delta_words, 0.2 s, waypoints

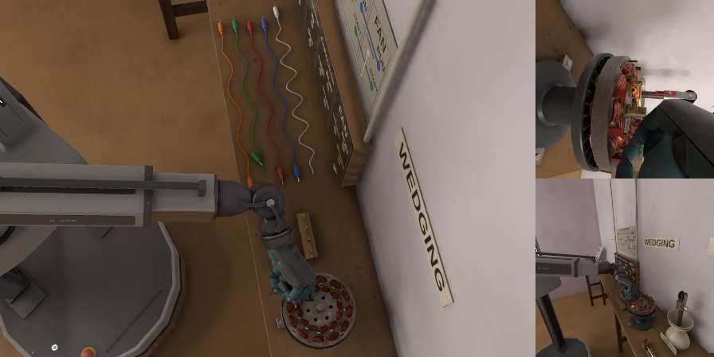R 38 1204 169, -30 66 -69, 88 -7 -46, 0, tips 17 39 103, 20 53 102, 7 33 76, -8 29 70, -17 30 61. Base. Camera 1342, 0 94 35, 100 0 0

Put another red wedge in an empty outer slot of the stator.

R right 0 open 1t500500499i500500499m500500500r500500499l501500501 B500500500
